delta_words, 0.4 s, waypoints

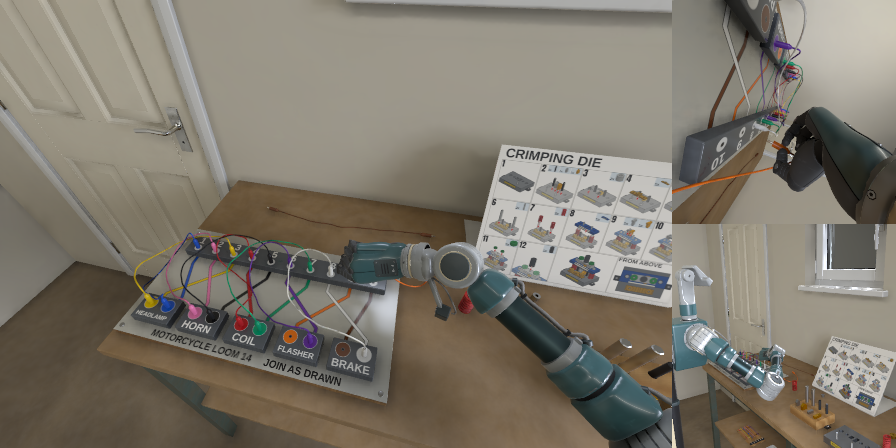R 31 474 398, -39 46 80, -90 -1 -43, 0, tips 19 35 106, 19 55 108, 6 45 63, -10 43 56, -22 42 51. Base. Camera 1430, 0 69 72, 100 0 0

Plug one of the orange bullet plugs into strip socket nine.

R down 14 away 1 tipaway 0 close 1t500505497i500496498m500500500r500500500l500500500 B500500500
